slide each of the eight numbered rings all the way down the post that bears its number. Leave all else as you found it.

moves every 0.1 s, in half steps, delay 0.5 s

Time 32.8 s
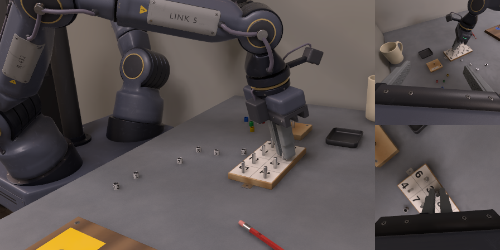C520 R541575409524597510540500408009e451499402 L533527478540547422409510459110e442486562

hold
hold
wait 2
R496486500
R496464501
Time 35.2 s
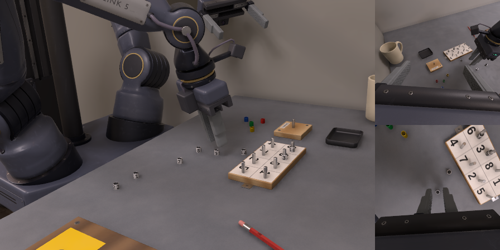C520 R512573425523597512547500411022e429483405 L533527477540547422409510459110e442486562

hold
R496512500
R496524500500500500495
R497524499
R500516500
R498508501
hold
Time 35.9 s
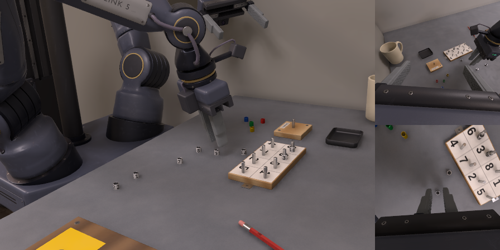C520 R512574425523597512547500412022e429484405 L533527478540547422409510459110e442486562

hold
R498498501500500500490
hold
hold
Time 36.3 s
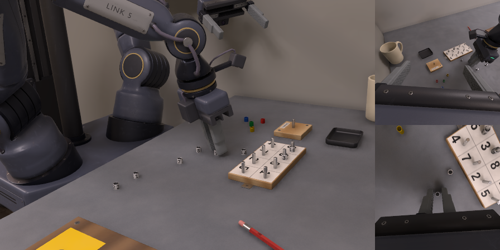C520 R512578425523597512547500411017e431485405 L533527477540547422409510459110e442486562

hold
R498496501500500500497
R498480501500500500497
R499460498500500500497
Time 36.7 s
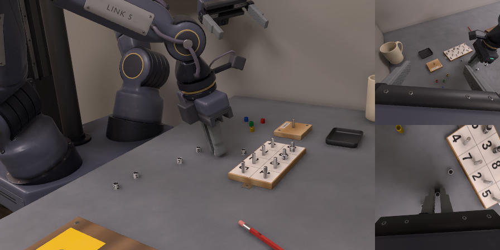C520 R512578425523597512547500411009e431485405 L533527477540547422409510459110e442486562

R506442481500504500497
R513438461500508500497
R520454435500514500500
R528480415500518500500e509516479
R530502410500518500500e520524473
R528510417500516500500e523522476
